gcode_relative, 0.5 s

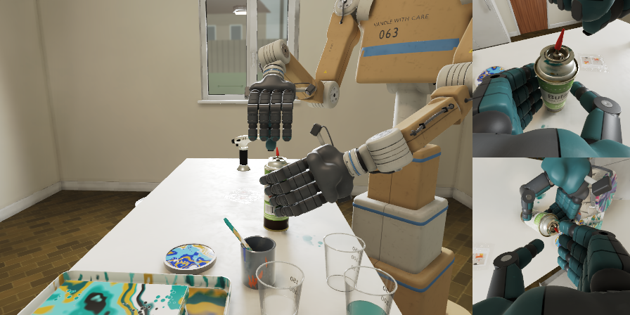R 625 -89 231, 44 38 -81, 62 52 58, 29, tips 0 -29 180, 43 26 184, 14 26 184, -14 26 184, -43 26 184. L 647 -27 104, 33 -82 -47, -93 -37 0, 59, tips 0 52 180, 43 -32 183, 14 -33 183, -14 -32 183, -43 -32 183. Camera 1227 492 365, -63 -75 -22, -77 64 -1

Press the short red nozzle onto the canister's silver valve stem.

T1 G91 G1 X0.2 Y0.5 Z-6.1 A0.0 B0.0 C0.0 S29.7
T2 G91 G1 X0.0 Y-0.1 Z0.0 A0.0 B0.0 C0.0 S43.9
